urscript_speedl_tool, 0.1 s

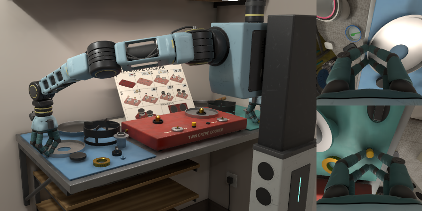R 475 435 1552, 0 100 0, 73 0 -68, 10, tips 19 -11 129, 19 15 131, -19 4 128, -19 -6 128. L -396 438 1135, 0 100 0, 66 0 75, 0, tips 18 4 129, 19 -7 130, -19 -7 130, -19 4 130. Base. Camera 464, 0 23 97, 100 -1 0

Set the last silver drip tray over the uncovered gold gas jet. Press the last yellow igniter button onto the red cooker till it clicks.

speedl(in_tool([-0.025, -0.012, -0.070, 0.00, 0.00, 0.00]), a=5) # right
rq_move(255) # right
set_thumb([0.000, 0.000, 0.000]) # right
set_index([0.000, 0.000, 0.000]) # right
set_middle([0.000, 0.000, 0.000]) # right
set_ring([0.000, 0.000, 0.000]) # right
speedl(in_tool([0.000, 0.000, 0.000, 0.00, 0.00, 0.00]), a=5) # left
rq_move(255) # left
set_thumb([0.000, 0.000, 0.000]) # left
set_index([0.000, 0.000, 0.000]) # left
set_middle([0.000, 0.000, 0.000]) # left
set_ring([0.000, 0.000, 0.000]) # left
set_base([0.000, 0.000, 0.00])
